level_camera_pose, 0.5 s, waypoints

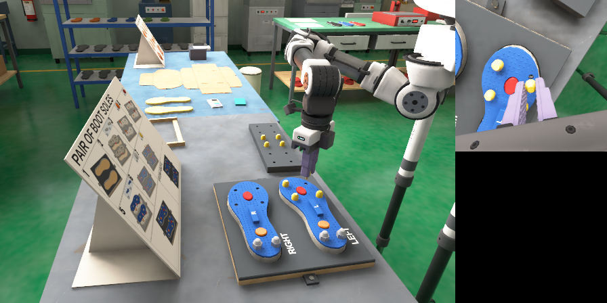R 205 434 709, 0 100 0, 68 0 74, 14. Base. Camera 510, 1 48 88, 100 -2 0
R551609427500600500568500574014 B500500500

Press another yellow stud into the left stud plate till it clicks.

R551613427500600500568500574000
